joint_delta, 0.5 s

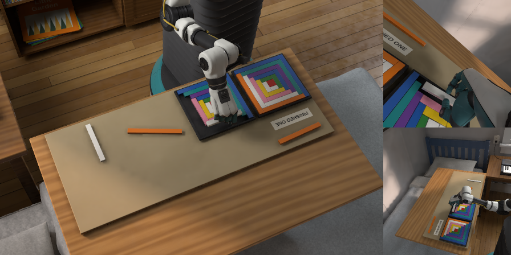R joints 17 17 99 11 -78 11, 527 -340 49, 0 0 -100, 99 -16 0, 5, tips 18 32 107, 18 59 109, 6 45 62, -10 43 56, -22 42 51. Torso joints 347. Base. Camera 1207 -1008 1563, -40 31 -86, 55 83 4

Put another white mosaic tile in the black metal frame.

R485509479531541522496t500505497i501493497m500500500r500500500l500500500 B500500500
